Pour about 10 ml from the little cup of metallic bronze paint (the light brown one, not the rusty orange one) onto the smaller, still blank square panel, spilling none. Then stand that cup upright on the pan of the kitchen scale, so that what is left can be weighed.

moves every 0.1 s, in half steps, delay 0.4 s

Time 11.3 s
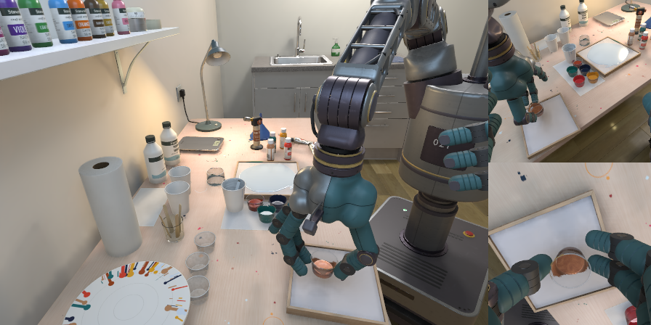C527 R540620362498600499417499555048t500461732i537533734m500538735r463639724e598499453 L600557371424541550560516578202t500620732i537383734m500383734r463383734e719443389

R504494514468500519500
R504494514470500519500 L501496503500498500500
R506494513471500517500
R504496512471500517500
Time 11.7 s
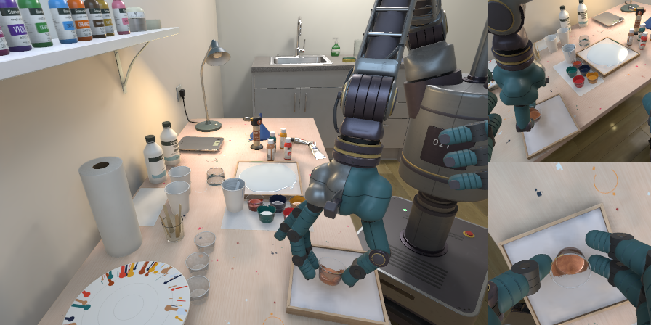C527 R543620360486597480417499555048t500461732i537533734m500538735r463639724e602477458 L600557371424541550560516578202t500620732i537383734m500383734r463383734e719444389

R504498512473500518500
R503498510474502519500
R504496508478502516500
R502496507486500510500
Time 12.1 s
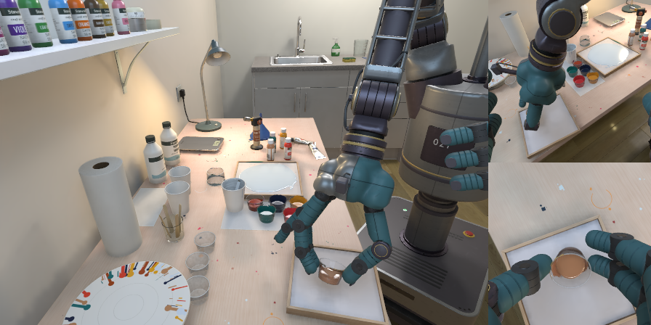C527 R544619361473587458416500555048t500461732i537533734m500538735r463639724e606463463 L600557371423540550559516579202t500620732i537383734m500383734r463383734e719444389

R498496506494500506500
L499496504
hold
hold
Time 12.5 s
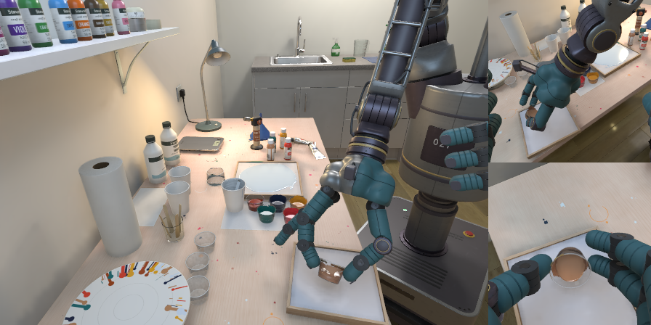C527 R544619362463574444416500555048t500461732i537533734m500538735r463639724e613461460 L600557371423540550559516579202t500620732i537383734m500383734r463383734e719444389

hold
hold
R499496504498500499500
hold
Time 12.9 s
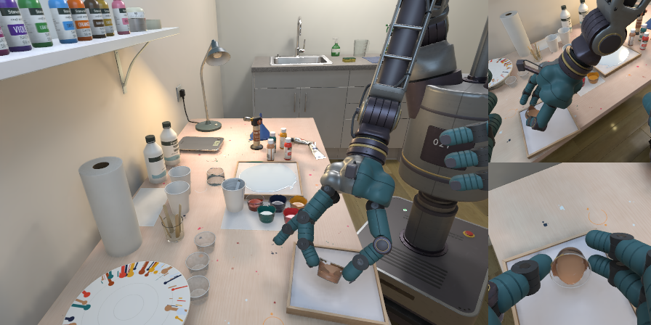C527 R544619361462572442416500555048t500461732i537533734m500538735r463639724e615461458 L600557371423540550559516579202t500620732i537383734m500383734r463383734e719443389

hold
hold
hold
hold
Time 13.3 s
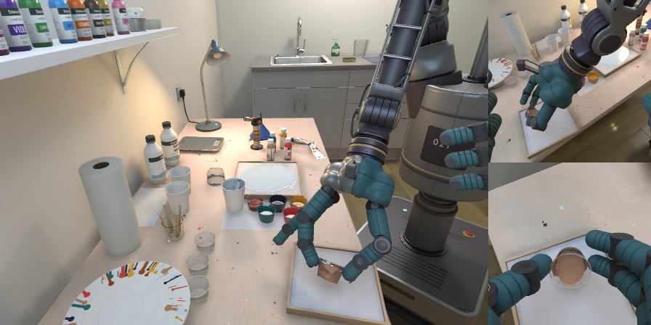C527 R544618362462572442417500555048t500461732i537533734m500538735r463639724e614461459 L600557371423540550559516579202t500620732i537383734m500383734r463383734e719443389

hold
hold
hold
hold
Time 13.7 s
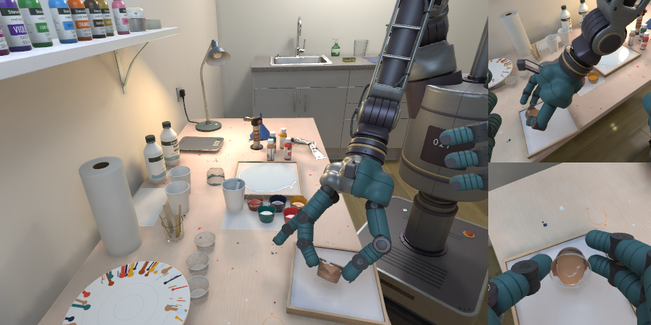C527 R544619362462572442416500555048t500461732i537533734m500538735r463639724e614461459 L600557371423540550559516579202t500620732i537383734m500383734r463383734e719443389

hold
hold
R501496504494500504500
R502496507489500509500
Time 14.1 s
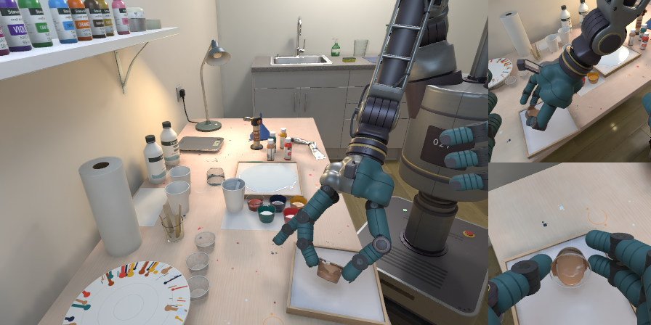C527 R544619362462572442416500555048t500461732i537533734m500538735r463639724e614461459 L600557371423540550559516579202t500620732i537383734m500383734r463383734e719443389

R506498508483500511500e517526474
R506498508478500514500e519532471
R506498508476500515500
R503498510476502515500
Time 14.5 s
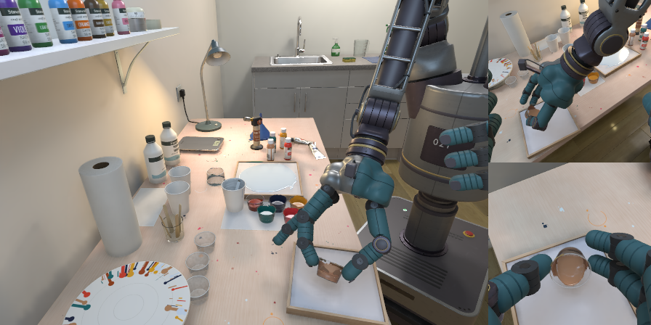C527 R544618362461570440416500555048t500461732i537533734m500538735r463639724e614461458 L600557371423540550559516579202t500620732i537383734m500383734r463383734e719443389

R503498510478502516500
R506498508478500516500
R506500506481500512500
R502500507484500509500e499548478
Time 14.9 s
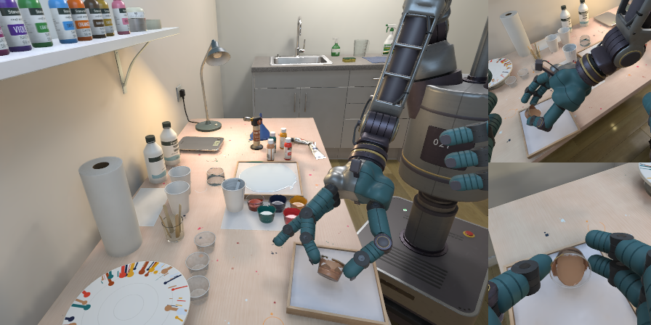C527 R544618363455556430416500555048t500461732i537533734m500538735r463639724e618466454 L600557371423540550559516579202t500620732i537383734m500383734r463383734e719444389

R503498503489500507500
hold
hold
R499496502
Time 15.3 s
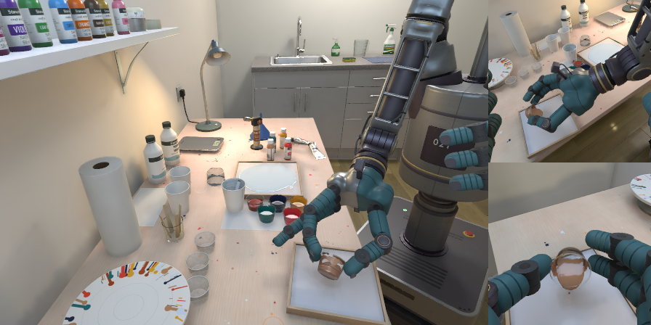C527 R545618364450541424417500555048t500461732i537533734m500538735r463639724e618475449 L600557371423540550559516579202t500620732i537383734m500383734r463383734e719444389

hold
hold
hold
hold
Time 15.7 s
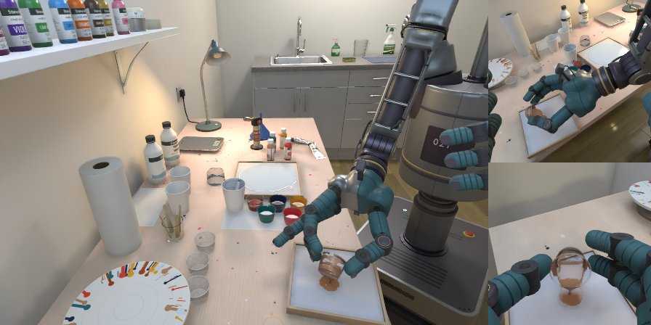C527 R545618364449537423417500555048t500461732i537533734m500538735r463639724e618478447 L600557371423540550559516579202t500620732i537383734m500383734r463383734e719443389

hold
hold
hold
hold
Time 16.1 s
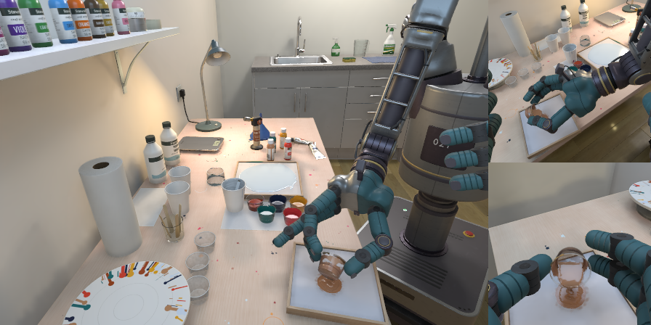C527 R545618364449537423417500555048t500461732i537533734m500538735r463639724e618478447 L600557371423540550559516579202t500620732i537383734m500383734r463383734e719443389

hold
hold
hold
hold
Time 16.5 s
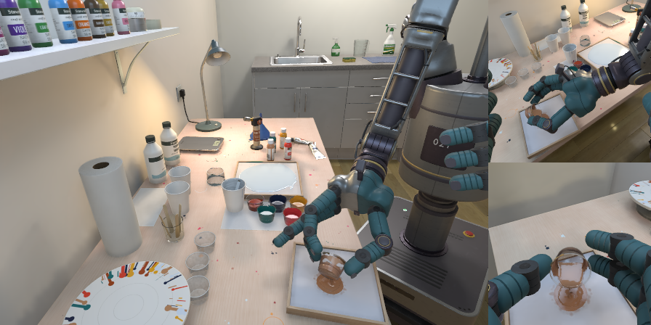C527 R545618364449538423417500555048t500461732i537533734m500538735r463639724e618478447 L600557371423540550559516579202t500620732i537383734m500383734r463383734e719443389

hold
hold
hold
hold
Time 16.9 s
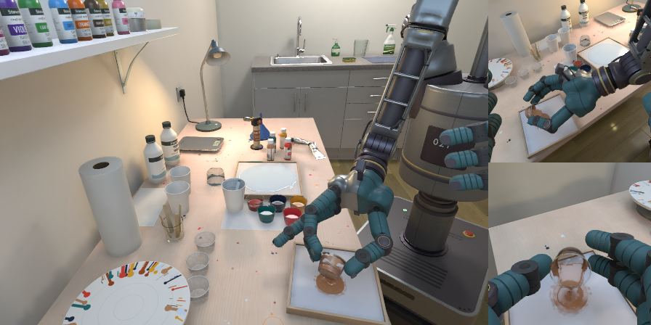C527 R545618364449538423417500555048t500461732i537533734m500538735r463639724e618478447 L600557371423540550559516579202t500620732i537383734m500383734r463383734e719443389

hold
hold
hold
hold
